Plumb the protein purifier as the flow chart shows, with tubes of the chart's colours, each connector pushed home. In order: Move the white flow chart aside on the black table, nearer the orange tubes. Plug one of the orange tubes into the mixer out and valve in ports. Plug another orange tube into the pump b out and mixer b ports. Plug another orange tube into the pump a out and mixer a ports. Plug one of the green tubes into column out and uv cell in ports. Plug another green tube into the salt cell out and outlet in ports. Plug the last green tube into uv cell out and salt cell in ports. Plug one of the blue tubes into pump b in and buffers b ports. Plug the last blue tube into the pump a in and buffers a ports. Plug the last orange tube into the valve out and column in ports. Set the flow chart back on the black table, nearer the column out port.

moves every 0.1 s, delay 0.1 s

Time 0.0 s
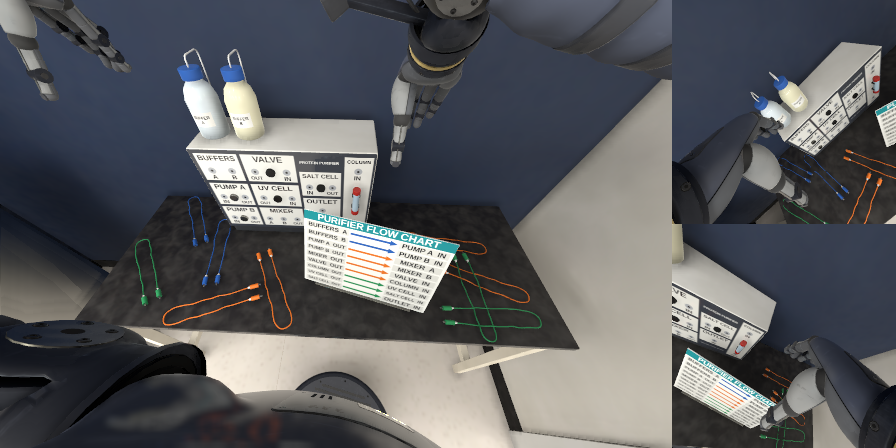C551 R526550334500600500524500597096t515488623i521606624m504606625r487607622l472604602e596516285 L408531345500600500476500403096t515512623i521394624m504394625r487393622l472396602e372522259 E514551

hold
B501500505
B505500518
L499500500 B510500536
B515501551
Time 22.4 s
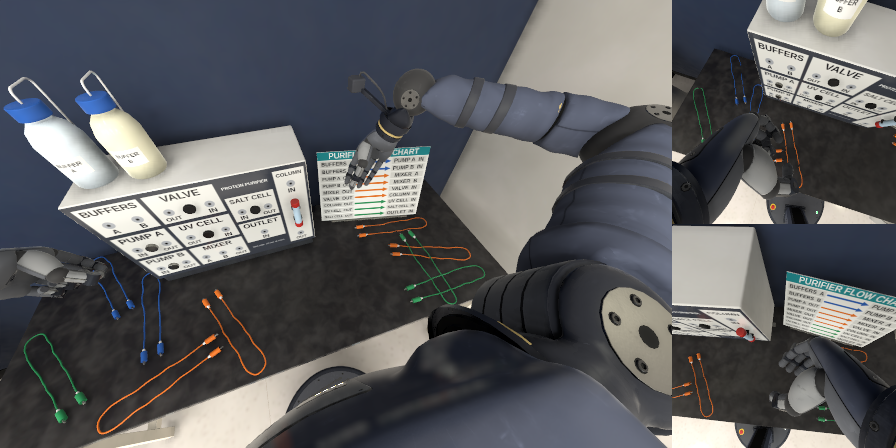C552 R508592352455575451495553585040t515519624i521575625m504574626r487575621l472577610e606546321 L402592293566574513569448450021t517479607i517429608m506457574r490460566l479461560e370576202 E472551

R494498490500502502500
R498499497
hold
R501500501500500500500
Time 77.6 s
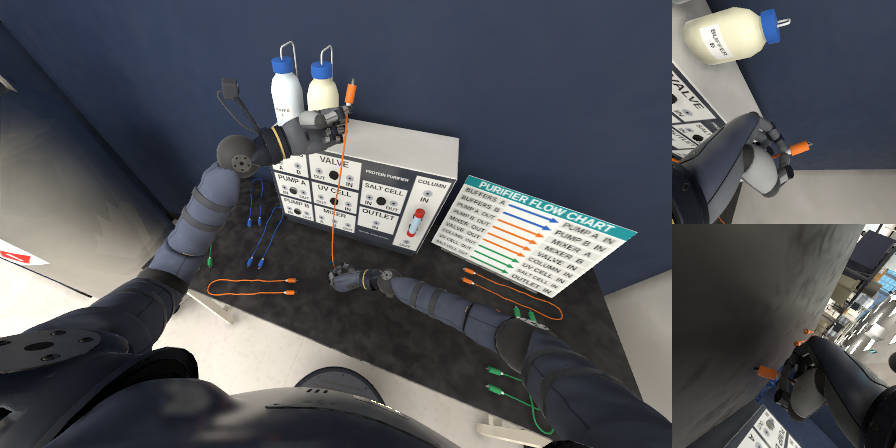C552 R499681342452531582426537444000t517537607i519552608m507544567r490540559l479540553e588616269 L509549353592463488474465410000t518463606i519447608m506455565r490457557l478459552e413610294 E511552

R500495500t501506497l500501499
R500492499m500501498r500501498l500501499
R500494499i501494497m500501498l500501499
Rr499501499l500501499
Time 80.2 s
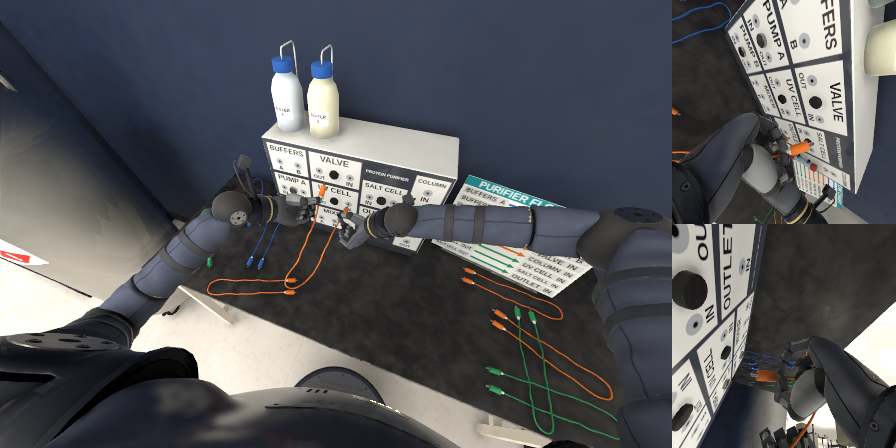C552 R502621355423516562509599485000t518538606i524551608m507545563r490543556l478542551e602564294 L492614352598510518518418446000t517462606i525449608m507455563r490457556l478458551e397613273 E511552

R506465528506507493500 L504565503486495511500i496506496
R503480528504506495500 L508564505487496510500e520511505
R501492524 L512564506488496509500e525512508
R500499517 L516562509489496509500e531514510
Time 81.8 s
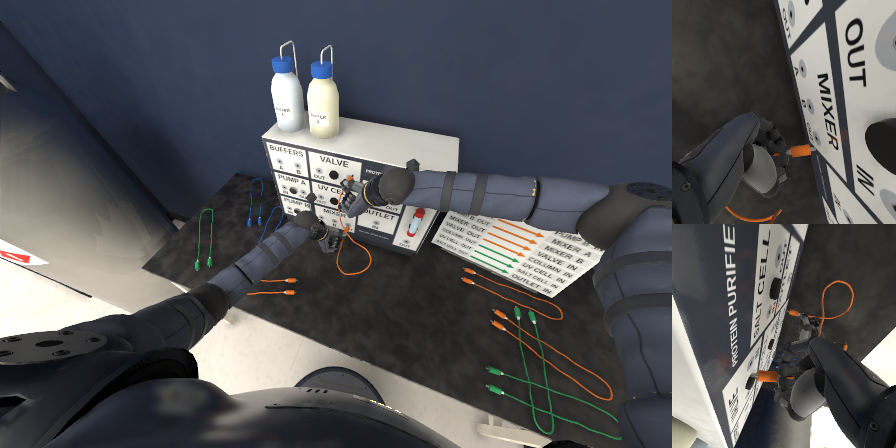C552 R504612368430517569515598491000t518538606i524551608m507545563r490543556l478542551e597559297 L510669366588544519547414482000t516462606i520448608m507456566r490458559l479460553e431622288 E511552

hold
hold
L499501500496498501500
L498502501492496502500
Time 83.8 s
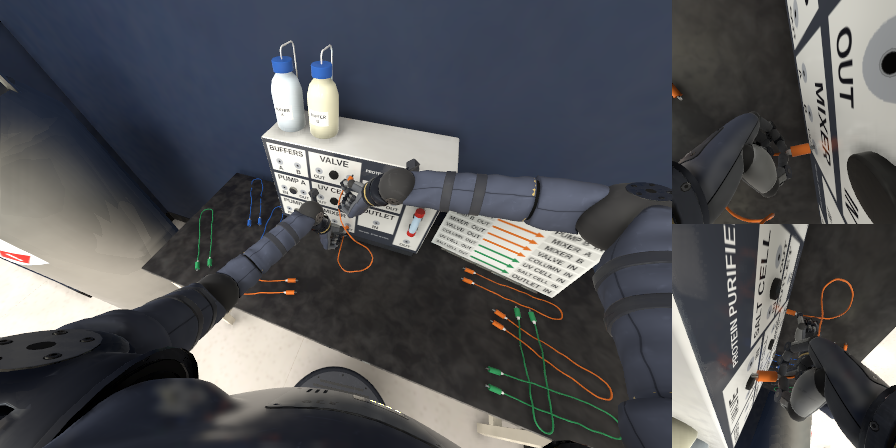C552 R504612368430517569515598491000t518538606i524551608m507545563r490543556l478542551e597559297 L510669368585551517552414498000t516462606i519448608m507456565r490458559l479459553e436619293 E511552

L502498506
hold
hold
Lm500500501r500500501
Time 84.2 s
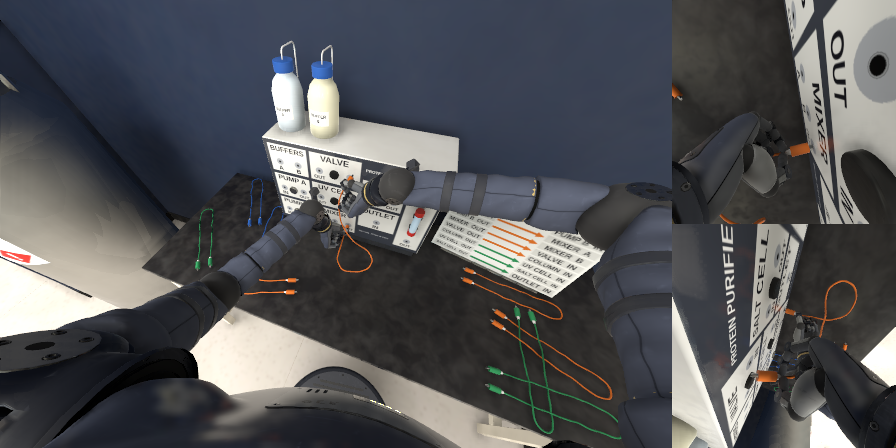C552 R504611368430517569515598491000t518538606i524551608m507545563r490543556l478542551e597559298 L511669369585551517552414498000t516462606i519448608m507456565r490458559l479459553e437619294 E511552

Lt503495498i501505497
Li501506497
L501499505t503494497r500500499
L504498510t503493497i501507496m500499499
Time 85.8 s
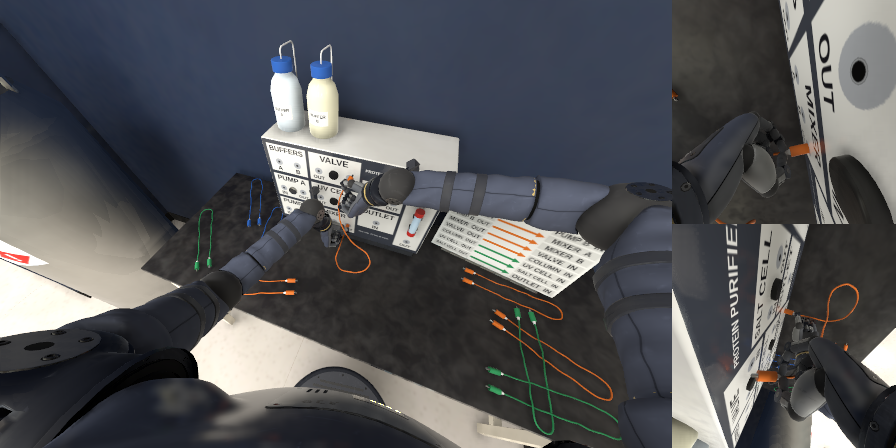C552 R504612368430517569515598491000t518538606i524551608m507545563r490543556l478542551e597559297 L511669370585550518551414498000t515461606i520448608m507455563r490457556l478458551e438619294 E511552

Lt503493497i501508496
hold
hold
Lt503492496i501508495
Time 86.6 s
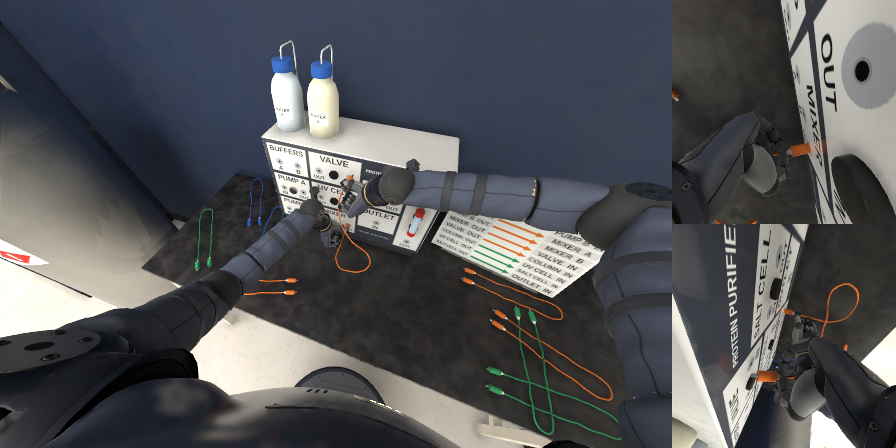C552 R504612368430517569515598491000t518538606i524551608m507545563r490543556l478542551e597559297 L511669370585550518551414498000t516461606i519449608m507455562r490457556l478458551e438619294 E511552

Lm500501504r500501503l501501503
R500500499
R499504501499500500500
R497507502498500501500
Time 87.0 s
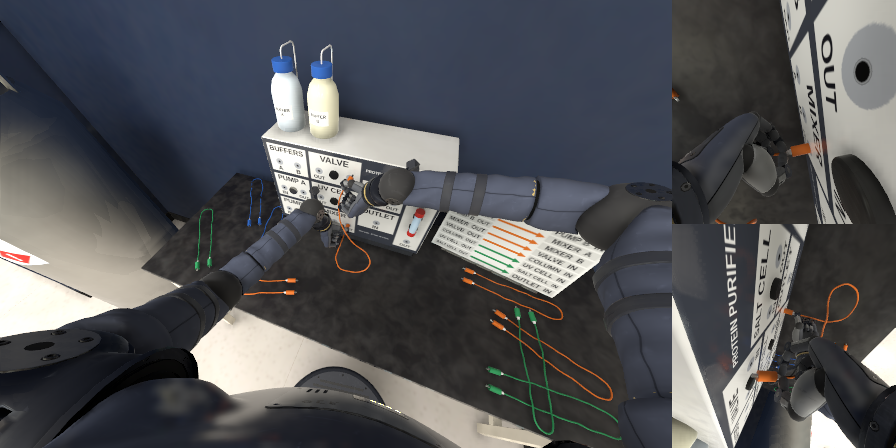C552 R504612368430517569515598491000t518538606i524551608m507545563r490543556l478542551e597559297 L511669370585550518551414498000t516461606i519449608m507456566r490458559l479459554e438619294 E511552

R496509503498500501500 Lm500500502r500501501l500501501
R497508503
R497508502499500501500
R497508502498500501500e494501503
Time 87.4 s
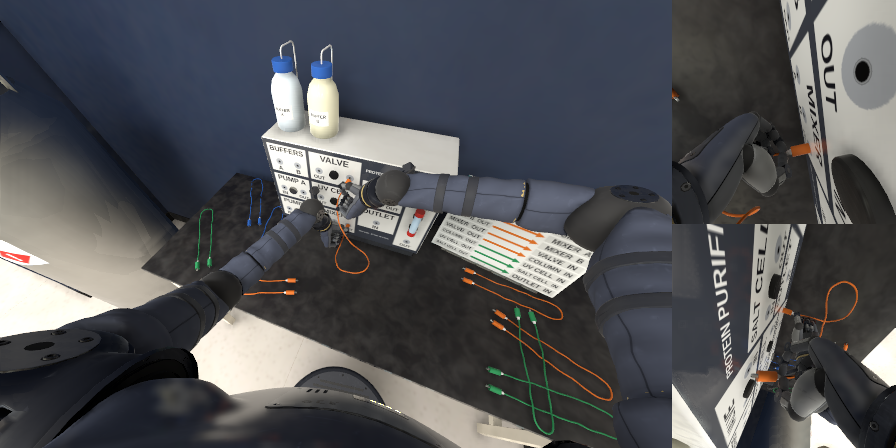C552 R502616370430518569514598489000t518538606i524551608m507545563r490543556l478542551e595561298 L511669370585550518551414498000t516461606i519449608m507456568r490459560l478460555e438619294 E511552

R497505501
hold
hold
hold
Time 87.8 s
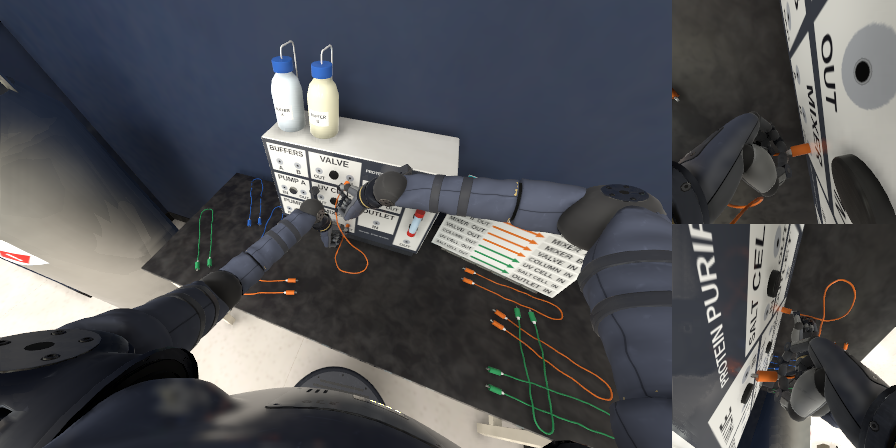C552 R501618370430519569514598487000t518538606i524551608m507545563r490543556l478542551e593561299 L511669370585550518551414498000t516461606i519449608m507456568r490459560l478460555e438619294 E511552

hold
hold
R501499499
hold
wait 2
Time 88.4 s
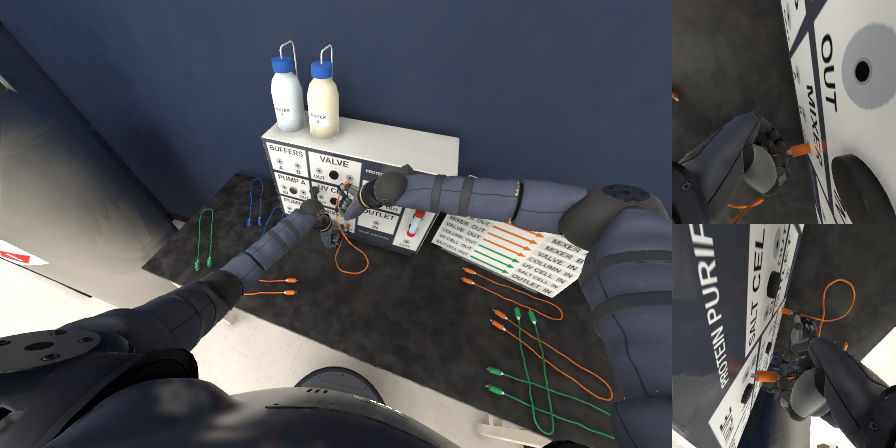C552 R502617370430519568514598487000t518538606i524551608m507545563r490543556l478542551e594561299 L511669370585550518551414498000t516461606i519449608m507456568r490459560l478460555e438619294 E511552

hold
R500499500
R501498502
R501498503
R501499504
R501500503
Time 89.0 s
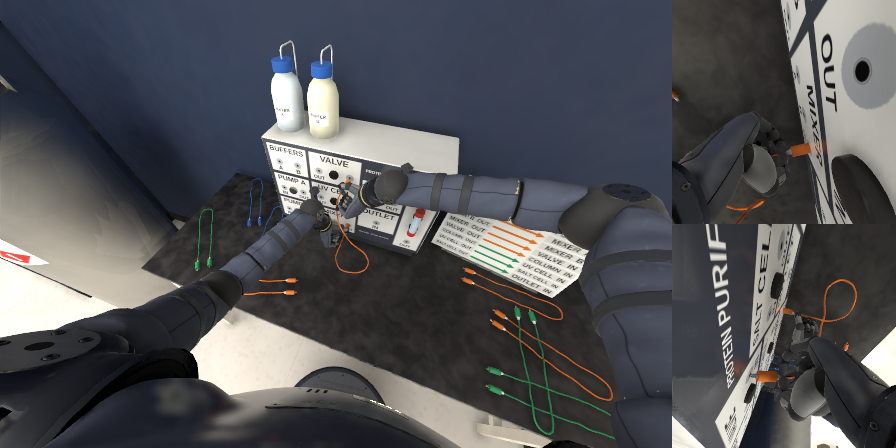C552 R502617371430519569514598487000t518538606i524551608m507545563r490543556l478542551e593561299 L511669370585550518551414498000t516461606i519449608m507456568r490459560l478460555e438619294 E511552

R501499502
R501498499
R502496498
R503494498
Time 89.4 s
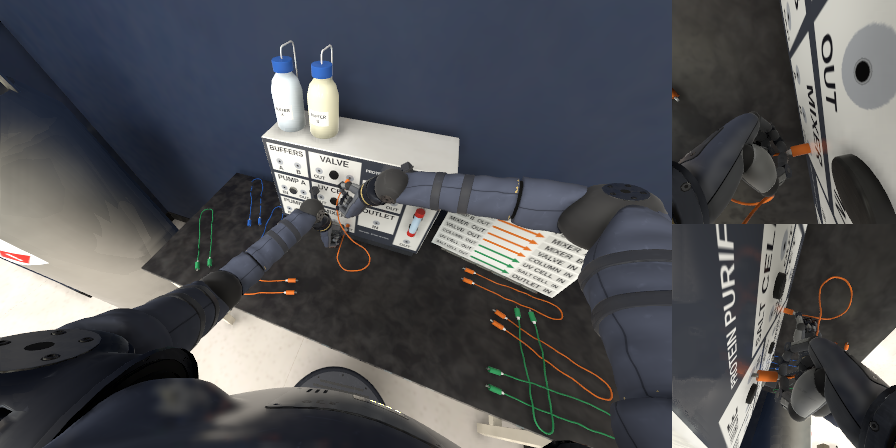C552 R502617371430519568514598487000t517538606i524551608m507545563r490543556l478542551e594560299 L511669370585550518551414498000t516461606i519449608m507456568r490459560l478460555e438619294 E511552

R504493498
R504493498
R504493498
R504493498
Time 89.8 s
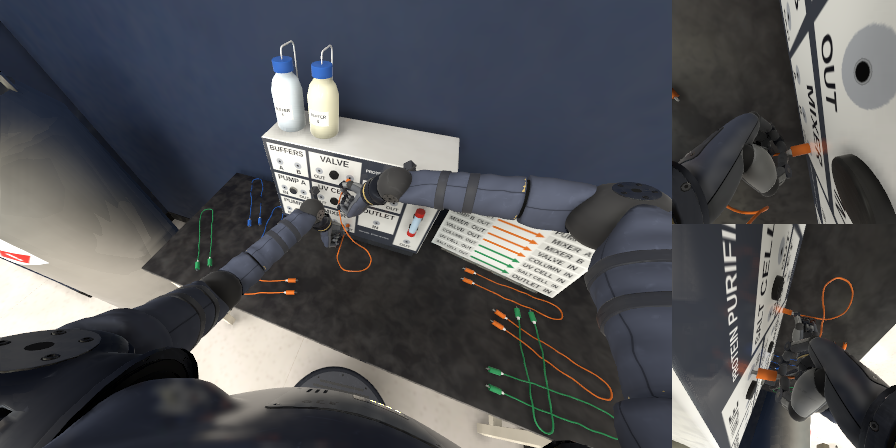C552 R503615370430519568514598487000t517538606i524551608m507545563r490543556l478542551e595559298 L511669370585550518551414498000t516461606i519449608m507456568r490459560l478460555e438619294 E511552

R504493498
R504493499
R504494500
R504495502
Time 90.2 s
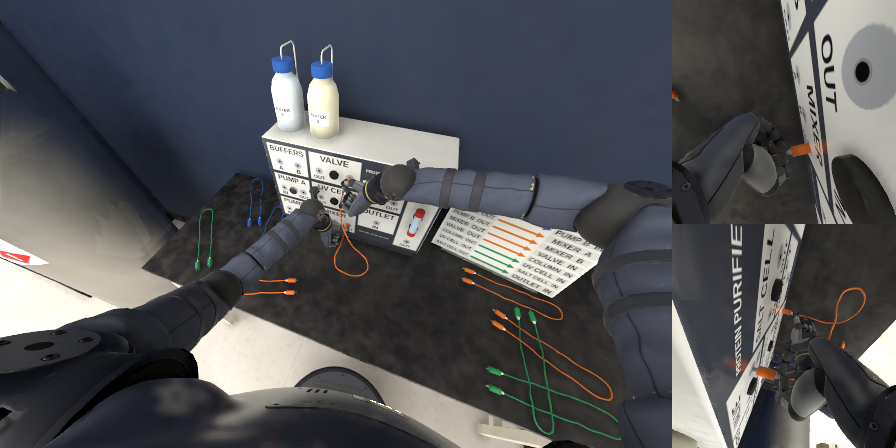C552 R504612369429519568514598487000t517538605i524551609m507545563r490543556l478542551e597558297 L511669370585550518551414498000t516461606i519449608m507456568r490459560l478460555e438619294 E511552

R505497504
hold
hold
hold
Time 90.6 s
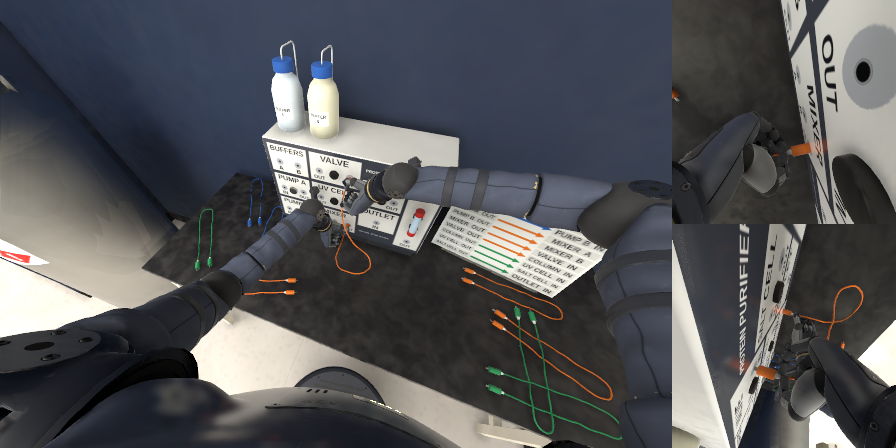C552 R505612370429519568514598487000t517539605i524551609m507545563r490543556l478542551e597558298 L511669370585550518551414498000t516461606i519449608m507456568r490459560l478460555e438619295 E511552

hold
hold
R503499506
R504500508
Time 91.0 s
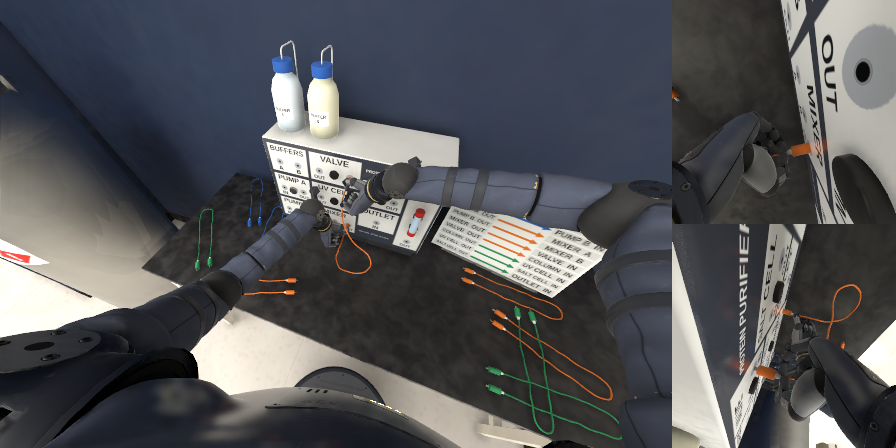C552 R505612370429519568514598487000t517539605i524551609m507545563r490543556l478542551e597558298 L511669370585550518551414498000t516461606i519449608m507456568r490459560l478460555e438619295 E511552

R504500508
Rt501507498
hold
hold
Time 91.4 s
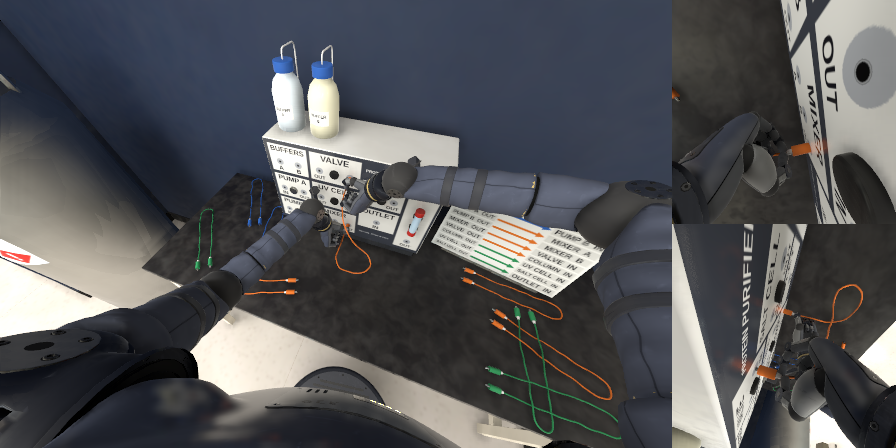C552 R505612371429519568514598487000t517539604i524551608m507545563r490543556l478542551e597558298 L511669370585550518551414497000t516461607i519449608m507456568r490459560l478460555e438619295 E511552

hold
hold
hold
R505500510
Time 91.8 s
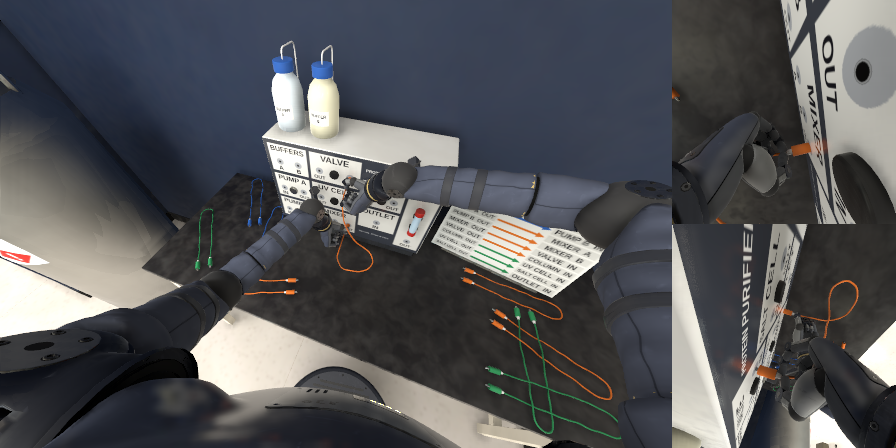C552 R505612371429519568514598487000t517539604i524551608m507545563r490543556l478542551e597558298 L511669370585550518551414497000t516461607i519449608m507456568r490459560l478460555e438619295 E511552

R506501513
R508501515
R510500517 Lt502495497m500500499
Lt502494497i501506496r500499499l500499499
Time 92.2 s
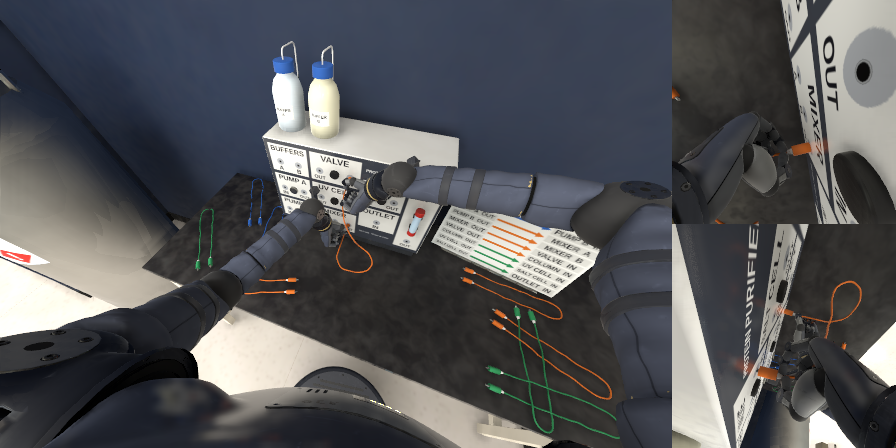C552 R506613373429519568514598487000t516539604i524551608m507545563r490543556l478542551e596559299 L511669371585550518551414497000t516461607i519449608m507456568r490459560l478460555e439619296 E511552

Lt502493496i501507496m500500498r500499498
R507498509 Ll500499498
R505498505 Lt502492496i502508495m500499498r499499498
R502498500e499495501 Lt502491495m500499498r499499498l501499498
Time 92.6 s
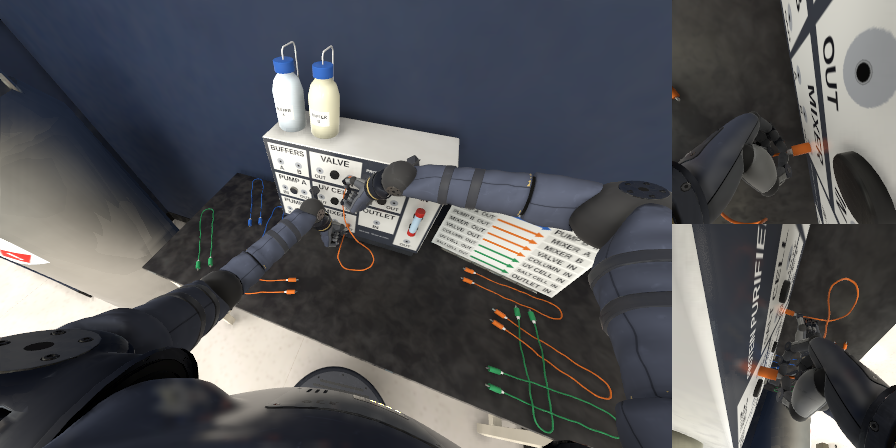C552 R505613373429519568514598487000t516539604i524552609m507545563r490543556l478542551e596559299 L511669370585550518551414497000t516461607i519449608m507456566r490458558l478459553e438619295 E511552

R499498497 Lm500499498
R498499497 Lt502494497i501506496m500500498r500499498
Lt502495497i501505497l500500499
Lt502495498i501504497
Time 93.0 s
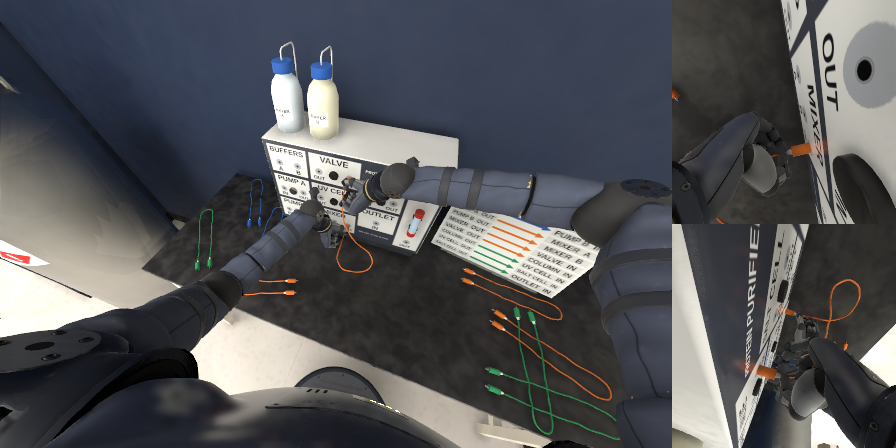C552 R504613371430519569514598487000t517540605i525552609m507545563r490543556l478542551e596558298 L510670370585550518552414498000t516461606i519449608m507455563r490457556l478458551e438619294 E511552

Lm500500501r500501501l500501501
Lm500500502r500501502
Rt502505497 Lt502497498i501503498
R500499498t501498500i495501497m500499504r500500503l500500501 Lt501504501i499495499m500501504r500501504l501501502
R500499497t500488502i493513498m500500507r500499504l501498505 L499499500t501513500i498485500m499500506r500501504l501501505
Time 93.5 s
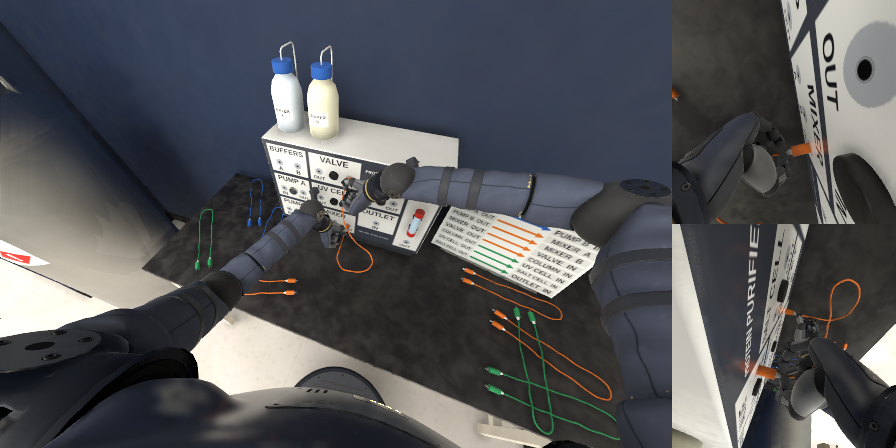C552 R504613371430519568514598487000t517539605i524553609m507544564r490543556l478542551e596558298 L511670370585550518551414498000t516461606i519448608m507456566r490458558l478459553e438619294 E511552

R501499497t499483501i493519499m500499510r500498508 L498499500t500514499i497481500m499500506r500503505l500501504
R504499495t499484501i496517500r500499504l500499503 L495498499t500514500i498485500m500500503r500502504
R510498490t499492500i498509500l500500502 L488494498t500507500m500500502r500501503l500500502e486500500
R520495482r500500502l500500502 L479490496502502501500m500501503r500500502
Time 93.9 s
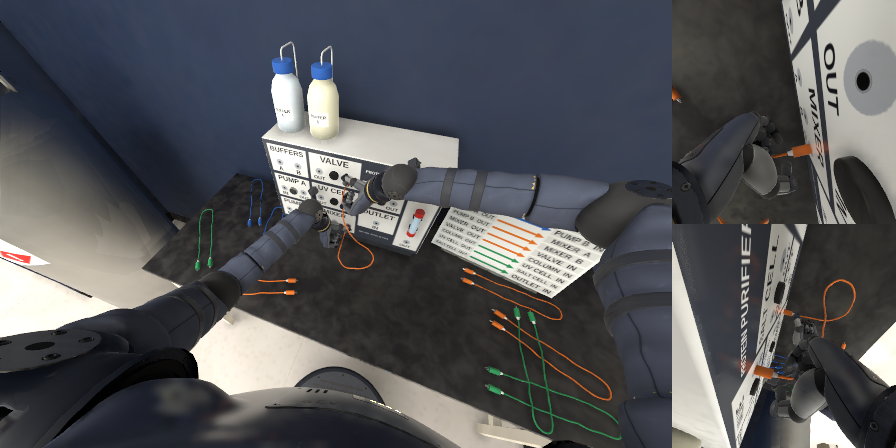C552 R506612369430519569514598487021t517522607i517572607m507543574r490541563l478540556e598557297 L508668370585550518551414497020t517477606i517429608m506456571r490461564l478460557e435619294 E511552

R531492472500498499500 L467488491506507503500
R540488465501497499500r500500502l500500502e541486470 L459490483512514506500r500499501l500500501
R548486462501495498500r500500502 L454498473519522510500r500499501
R553484461500493498500 L454507466523527512500
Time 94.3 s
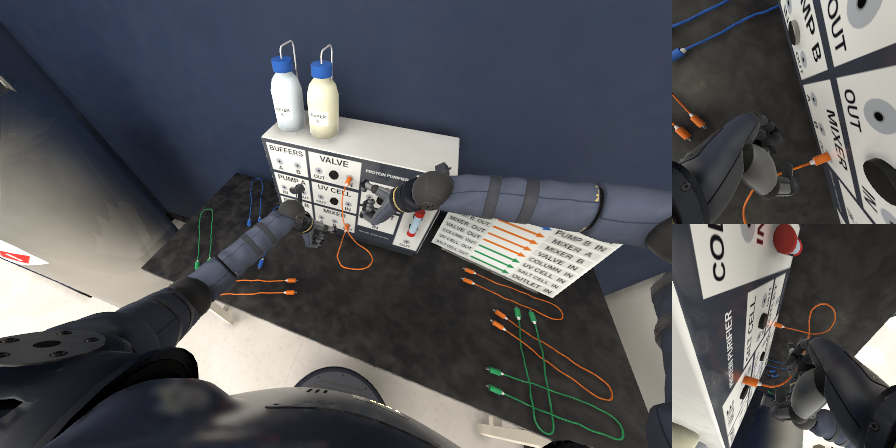C552 R523608356427520566516598489021t516522607i517572608m507543574r490541565l478540559e615552284 L492665363582556511556422473020t517478606i517428607m506457574r490460566l478460559e417618286 E511552

R555483463500492498500r500499501l501499501 L456513465525529513500l501500501
R555482464500492497500 L460516466526530513500e448481467
R556482465500492497500 L462515468526530514500l501501501e453476469
R556483465500491497500 L462514468526529514500e458475470
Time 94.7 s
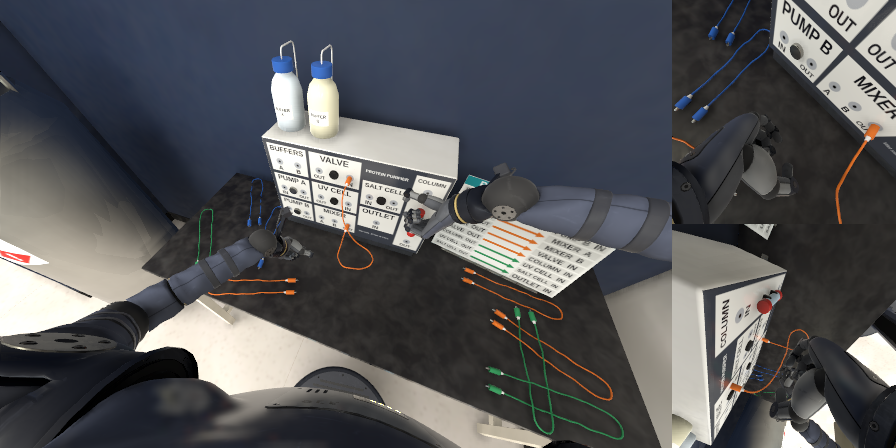C552 R547600340421522558521597491021t516522607i517572608m507543574r490540566l479539560e633548259 L473672348571570500546453425020t517478606i517428607m506457574r490460566l479461560e394611272 E511552

R555483465500491497500 L463512467525527513500e463475470
R552483467501492498500 L466510470524525512500
R546484471501493498500 L473510475521522511500
R537488477500493498500 L481513482516518509500
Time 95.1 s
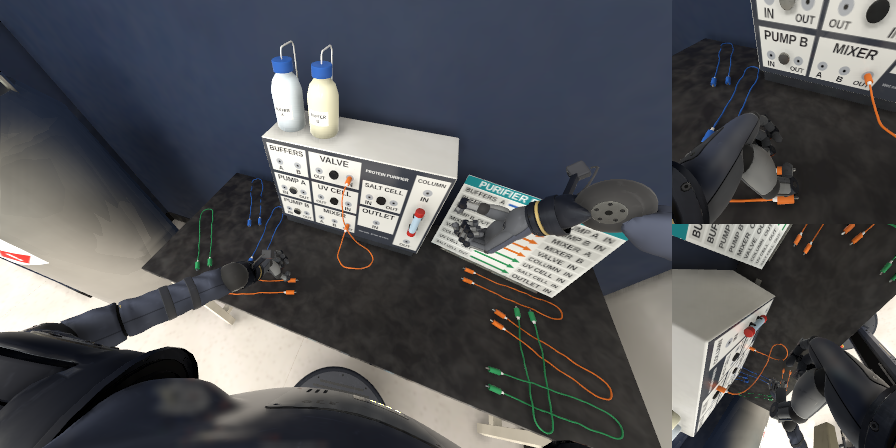C552 R568593326416525549525597494021t516522607i517572608m507543574r490540566l479539560e640550234 L459677335557582503518491402020t517478606i517428607m506457574r490460566l479461560e382602260 E511552

R528491485500494498500 L490517491509511506500
R518495492500495499500 L497516498504505502500
R508498497 L500509501
hold
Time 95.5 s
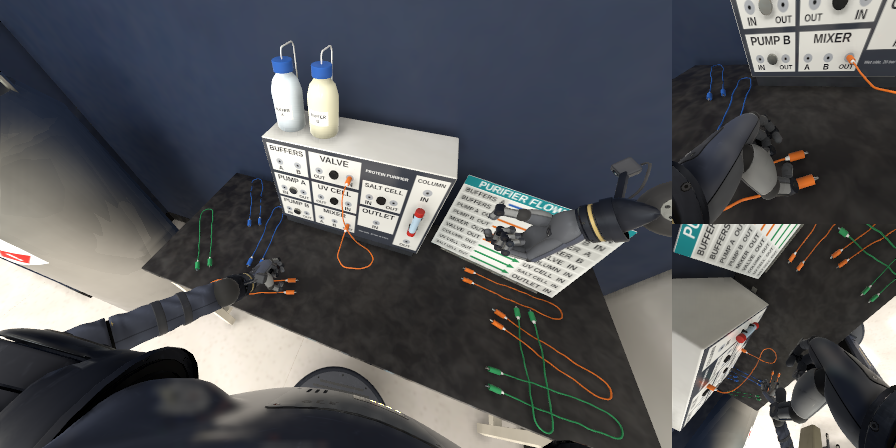C552 R577591321414526543527596496021t516522607i517572608m507543574r490540566l479539560e640551226 L456683332553585504507500400020t517478606i517428607m506457574r490460566l479461560e382603256 E511552

hold
hold
hold
L500500500
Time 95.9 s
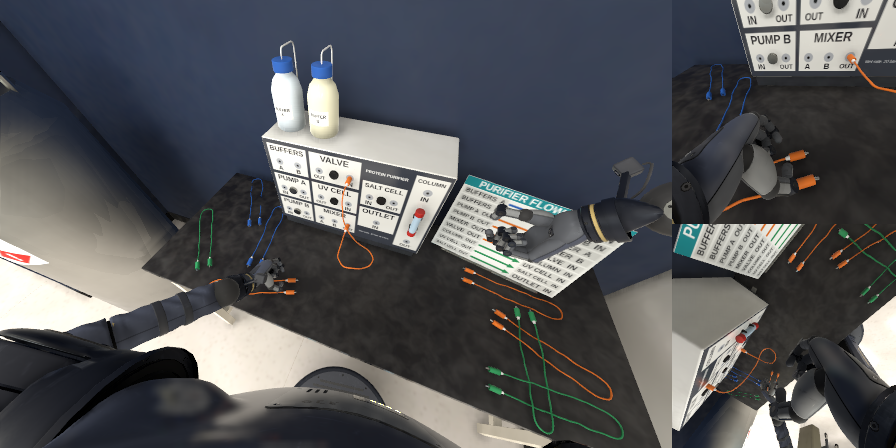C552 R577591321414526543527596496021t516522607i517572608m507543574r490540566l479539560e640551226 L456682333553585504508500400020t517478606i517428607m506457574r490460566l479461560e382603257 E511552

R501501501
hold
hold
hold
L500504502t501495500i501505500
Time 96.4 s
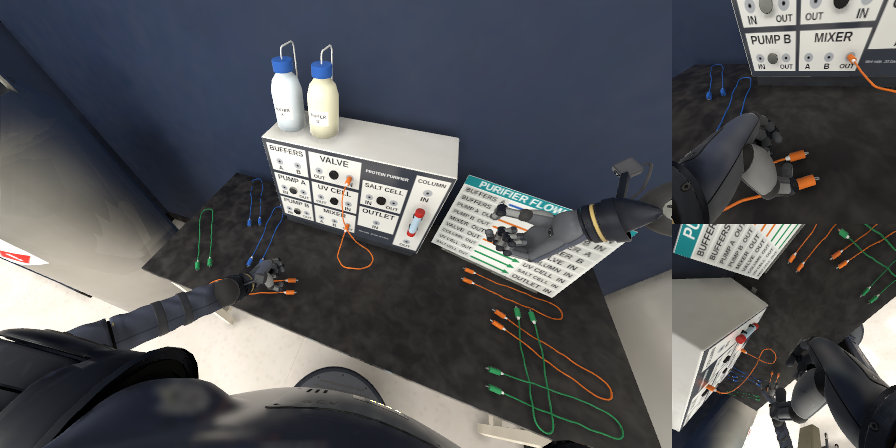C552 R577591321414526543527596496021t516522607i517572608m507543574r490540566l479539560e640551226 L456682333553585504508500400020t517478606i517428607m506457574r490460566l479461560e382603257 E511552

L501509504
L501514505t500496500i500505500
L501517505t500498500i500505500
L500518503i501505500
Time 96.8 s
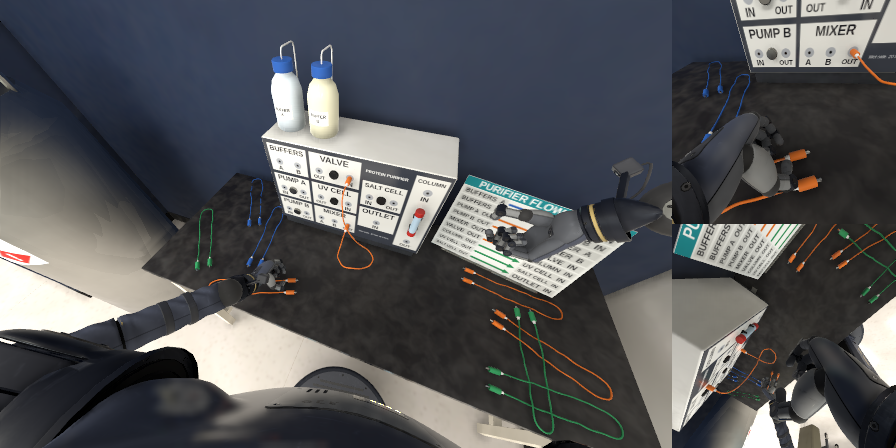C552 R577591321414526543527596496021t516522607i517572608m507543574r490540566l479539560e640551226 L456688334553584504508500400012t517473606i517434608m506457574r490460566l479461560e385606258 E511552

L500517501t500498500i501505500
L500514500t500497500i500505500
L500509500t500496500i500505500
L500505500t500496500i500505500
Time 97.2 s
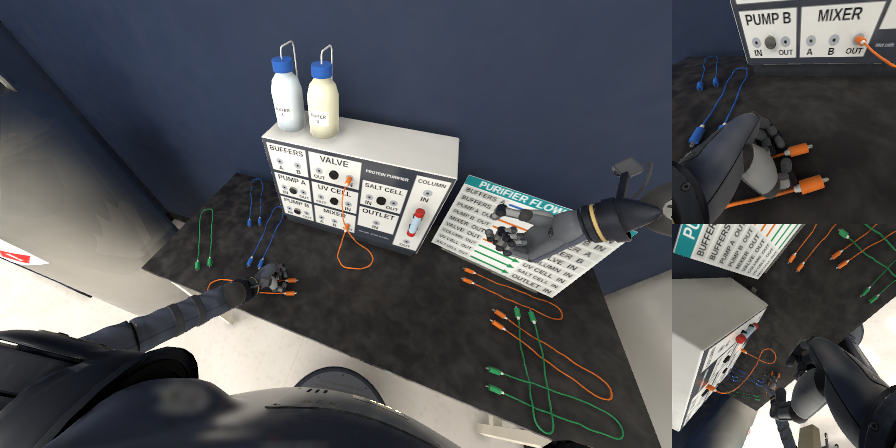C552 R577591321414526543527596496021t516522607i517572608m507543574r490540566l479539560e640551226 L456693335554584504508500400007t518470606i518440608m506457574r490460566l479461560e388610258 E511552

L500504500500500501500i500505500
Lt499496500i500504500
R499500502 Lt499496500i501504500
Lt499496500i501504500
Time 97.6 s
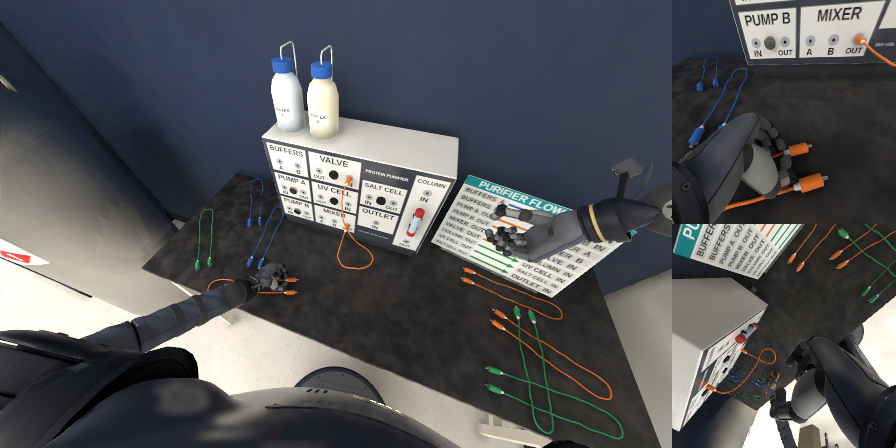C552 R577591321414526543527596496021t516522607i517572608m507543574r490540566l479539560e640551226 L456693335553585504507501400001t519466606i519445607m506457574r490460566l479461560e388610258 E511552

Lt499496500i501504500
L500500499i500502500
L500496499t499498499i500502499l500500499
L500491500t500495497i501505497m500500497r500500497l500500498
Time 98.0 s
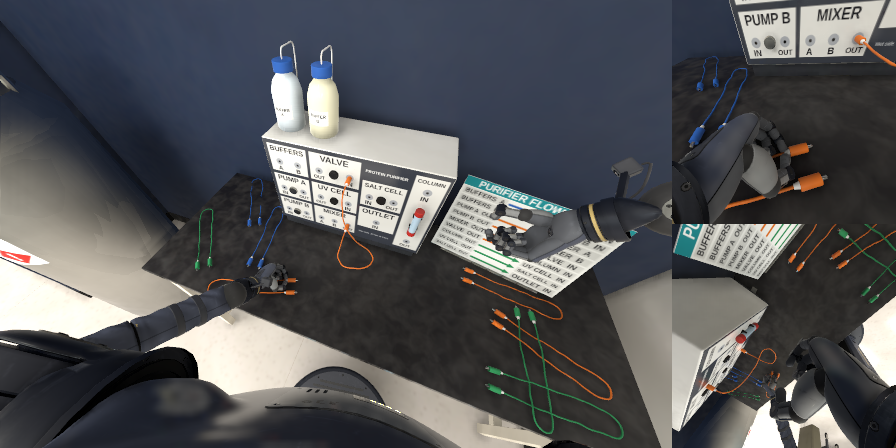C552 R577591321414526543527596496021t516522607i517572608m507543574r490540566l479539560e640551226 L456693335553585504507500400000t518464606i519447608m506457574r490460566l479461560e388609258 E511552

L499487500i501506497l501500497
L499491500t500497499i500504499m500500497r500500497
L500496500m500500497r500500497l501500497
L501499500m500500497r500500497
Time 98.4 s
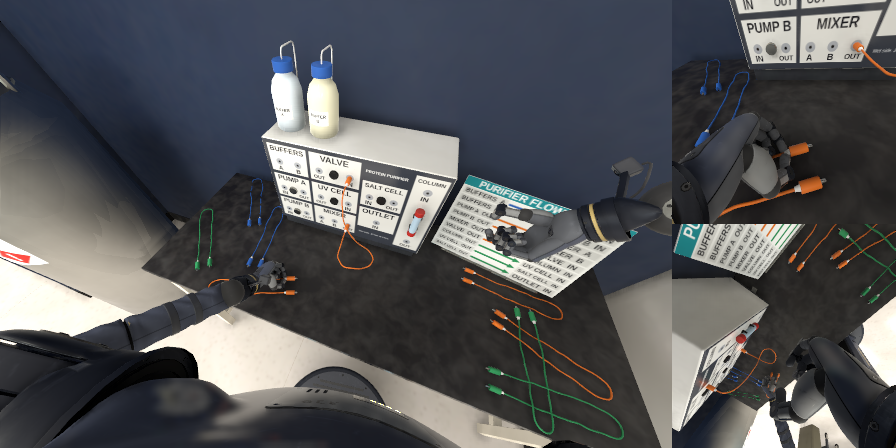C552 R577591321414526543527596496021t516522607i517572608m507543574r490540566l479539560e640551226 L456689335553585504508500400000t518464606i519448608m506457570r490460562l479461556e386607258 E511552

Lt500496498i501504498m500500497r500500497l500500498
R500501499499501500500 L500499500
R500505496495503501500 L500490499m500499498r500499498l500499499
R499510492489506504500 L502479498500500499500
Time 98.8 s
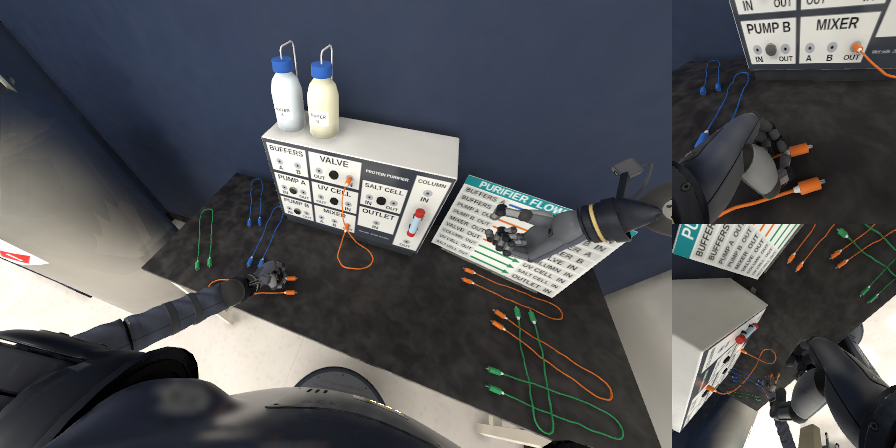C552 R577592320414527544527596493021t516522607i517572608m507543574r490540566l479539560e640551226 L456687335553585504507500400000t518465607i519448608m506456567r490460560l479461554e385607258 E511552

R499519486481511507500 L508466497498501497500e485478510
R499529482474516509500 L516455495496502494500m500500499r499499499l500499499
R499536480470520511500 L524448493494503491500t500495498
R499541481468522513500 L529446490493503490500t500494497i501505497m500500498r500499499l500499499
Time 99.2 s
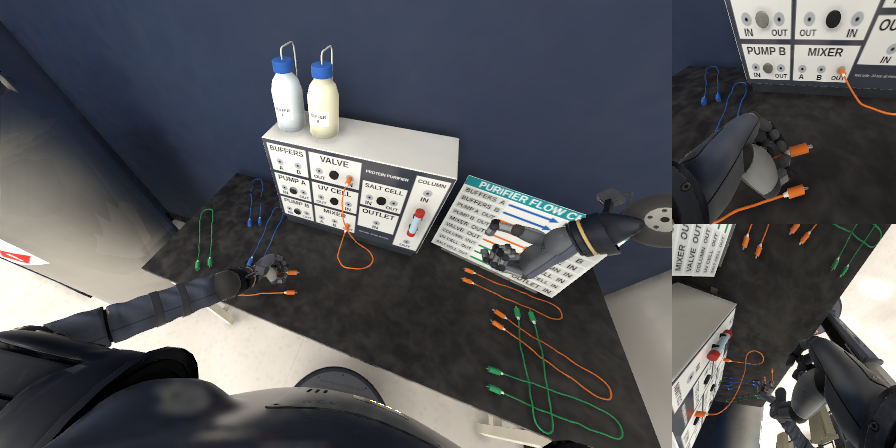C552 R577603314421533552509589456021t516522607i517572608m507543574r490540566l479539560e640552226 L463670332560580499505495400000t518464607i519448608m506456566r490459558l479459553e379596262 E511552

R499543483467524515500 L532445490493503490500t500493497i501506496r500499498l500499498
R499544485468525517500 L534446490493504489500i501507496m500499498
R499544487470525518500e500506510 L535447491492504488500t501492496r500499498
R499545488471525519500 L535447490492504487500t500491495i501508495
